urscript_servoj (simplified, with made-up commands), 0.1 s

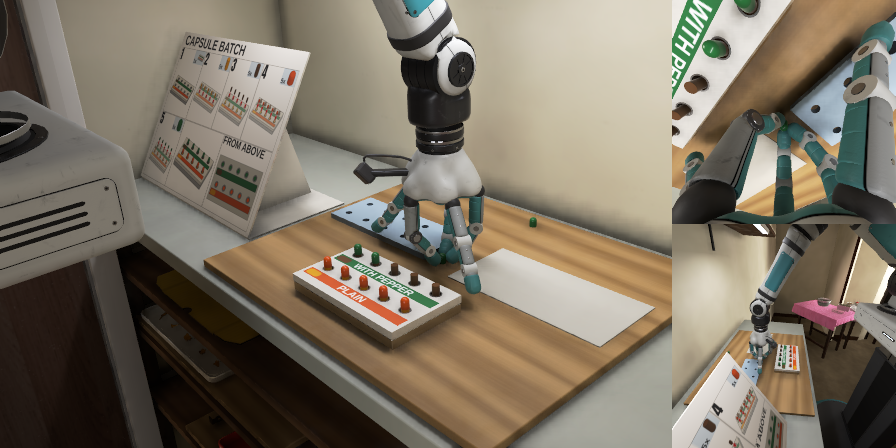R joints 2 49 102 0 29 8, 585 -15 27, 0 0 -100, 99 -17 0, 8, tips 0 -12 147, 108 -35 134, 7 10 146, -7 10 147, -112 -36 130. Torso joints 807. Base. Camera 2 -589 451, 53 74 -41, 79 -61 -8
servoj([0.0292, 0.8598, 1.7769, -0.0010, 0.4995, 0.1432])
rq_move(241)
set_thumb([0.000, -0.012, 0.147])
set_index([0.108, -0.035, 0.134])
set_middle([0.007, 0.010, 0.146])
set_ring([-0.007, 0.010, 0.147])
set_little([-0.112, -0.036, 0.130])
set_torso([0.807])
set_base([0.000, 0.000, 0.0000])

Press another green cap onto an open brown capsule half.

servoj([0.0292, 0.8612, 1.7772, 0.0027, 0.5020, 0.1404])
rq_move(255)
set_thumb([0.000, -0.003, 0.141])
set_index([0.103, -0.034, 0.138])
set_middle([0.003, 0.003, 0.142])
set_ring([-0.001, 0.002, 0.142])
set_little([-0.106, -0.034, 0.135])
set_base([0.000, 0.000, 0.0003])
